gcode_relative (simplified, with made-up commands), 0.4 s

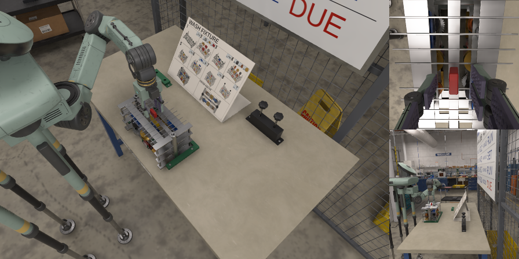R 471 -175 186, 0 -1 -100, 100 -2 0, 44. Base. Camera 175 -773 958, 38 45 -81, 76 -65 0

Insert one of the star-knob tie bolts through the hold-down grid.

G91 G1 X-0.1 Y-0.1 Z27.7 A0.5 B-0.3 C0.1 S43.9
